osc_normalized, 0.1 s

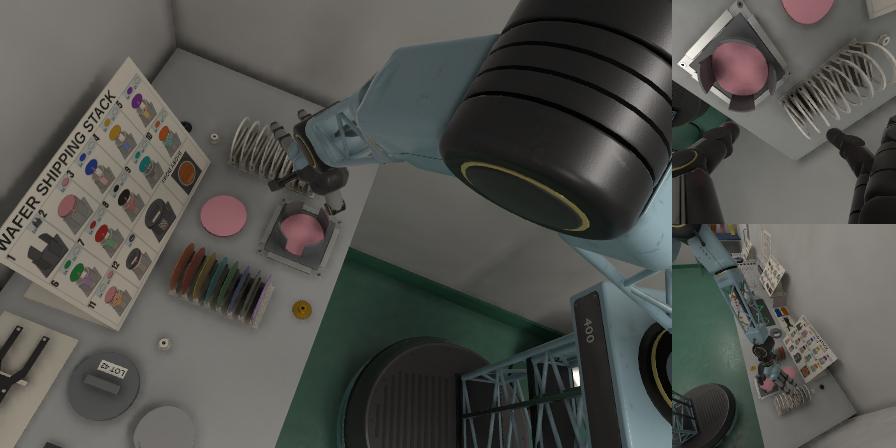R 568 -371 160, -4 -33 -94, 58 -78 25, 111, tips 0 -69 176, 30 123 158, 0 66 178, -30 124 158. Camera 640 159 1008, -13 -45 -88, -98 -9 19

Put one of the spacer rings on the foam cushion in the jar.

[-0.011, -0.039, 0.003, -0.041, -0.093, -0.063, -0.47, 0.000, 0.000, 0.000, 0.000, 0.000, 0.000, 0.000, 0.000, 0.000, 0.000, 0.000, 0.000]
